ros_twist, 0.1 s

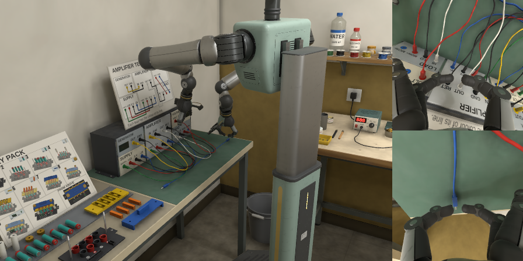R 456 -158 31, 17 -20 -96, 93 36 8, 13, tips 0 -16 129, 23 102 130, 0 15 130, -23 102 129. L 523 117 166, 27 3 -96, -55 82 -14, 13, tips 0 16 129, 23 -101 131, 0 -15 130, -23 -100 132. Base. Camera -892 1245 815, 70 -61 -36, -66 -75 -3

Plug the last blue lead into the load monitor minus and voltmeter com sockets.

right_twist: {linear: {x: 0.003, y: 0.002, z: -0.001}, angular: {x: 0.00, y: 0.00, z: 0.00}}
right_gripper: {position: 0.013}
right_thumb: {thumb_x: 0.000, thumb_y: 0.000, thumb_z: 0.000}
right_index: {index_x: 0.000, index_y: 0.000, index_z: 0.000}
right_middle: {middle_x: 0.000, middle_y: 0.000, middle_z: 0.000}
right_ring: {ring_x: 0.000, ring_y: 0.000, ring_z: 0.000}
left_twist: {linear: {x: -0.185, y: 0.208, z: -0.027}, angular: {x: 0.02, y: 0.05, z: 0.82}}
left_gripper: {position: 0.014}
left_thumb: {thumb_x: 0.000, thumb_y: 0.000, thumb_z: 0.000}
left_index: {index_x: 0.000, index_y: 0.000, index_z: 0.000}
left_middle: {middle_x: 0.000, middle_y: 0.000, middle_z: 0.000}
left_ring: {ring_x: 0.000, ring_y: -0.008, ring_z: -0.011}
cmd_vel: {linear: {x: 0.000, y: 0.000}, angular: {z: 0.00}}
